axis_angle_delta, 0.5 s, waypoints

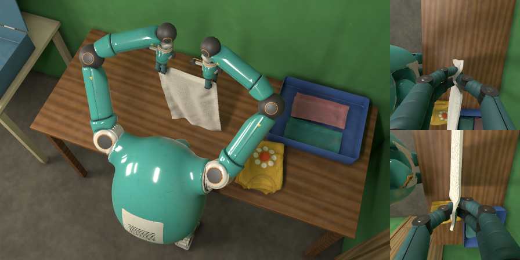R 377 -85 469, 0 0 -100, 100 1 0, 0, tips 0 -6 145, 12 5 147, -12 4 147. L 380 125 479, 0 18 -98, 100 1 0, 0, tips 0 8 146, 12 -3 147, -12 -4 147. Base. Camera -453 -370 1775, 42 19 -89, 35 -94 -3

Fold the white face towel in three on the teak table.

right position: 0.1 0.0 -0.1; rotation: 0.40 -0.04 -0.92 0.2; gripper: 0.1; thumb: 0.0 2.4 -1.5; index: 0.0 -1.9 -1.1; middle: 0.0 -2.0 -1.1
left position: 0.1 0.1 0.0; rotation: 0.19 0.02 0.98 0.2; thumb: 0.0 -2.6 -1.5; index: 0.0 2.0 -1.1; middle: 0.0 2.1 -1.1
base: 0.1 -3.0 0.0
